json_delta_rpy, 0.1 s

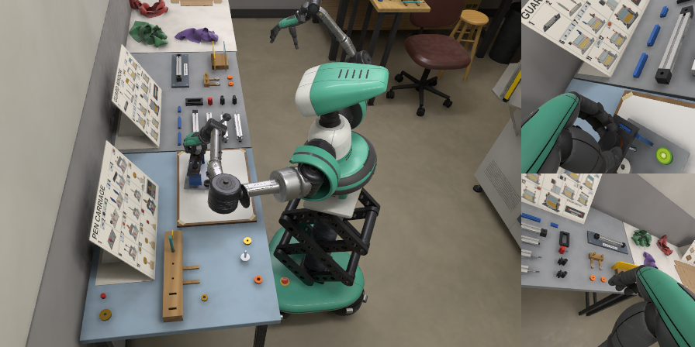R 404 -459 329, 0 1 -100, 100 0 0, 96, tips 15 -12 123, 21 106 124, 4 106 125, -13 107 122, -28 104 102. L 537 119 96, -1 0 -100, -99 13 1, 17, tips 16 -31 124, 23 -64 125, 6 -63 125, -10 -40 61, -21 -40 55. Base. Camera -90 1157 1286, 22 -64 -73, -92 -38 6

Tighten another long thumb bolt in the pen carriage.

{"left": {"rotation": {"roll": -0.1, "pitch": -0.1, "yaw": -9.9}, "grip": 0.03, "index": {"index_x": -0.3, "index_y": 1.0, "index_z": -0.4}, "ring": {"ring_x": 0.0, "ring_y": -0.5, "ring_z": -1.6}}}
